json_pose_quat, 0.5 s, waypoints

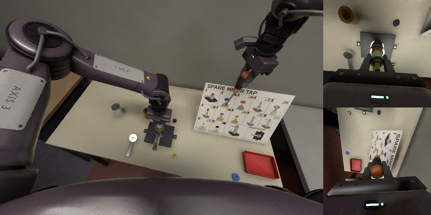R 501 -323 382, 0 0 -100, 100 2 0, 29. L 439 8 139, 0 0 -100, -21 -98 0, 34. Base. Head 0 55. Camera 129 -2 734, 57 0 -82, 0 -100 0
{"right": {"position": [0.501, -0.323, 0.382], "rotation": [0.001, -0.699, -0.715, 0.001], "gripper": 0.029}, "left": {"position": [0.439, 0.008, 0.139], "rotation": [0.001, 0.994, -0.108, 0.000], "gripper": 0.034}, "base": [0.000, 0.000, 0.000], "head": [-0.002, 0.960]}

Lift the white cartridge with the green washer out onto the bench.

{"right": {"position": [0.501, -0.323, 0.383], "gripper": 0.000}, "left": {"position": [0.439, 0.010, 0.153], "rotation": [0.001, 0.994, -0.108, -0.001], "gripper": 0.025}}
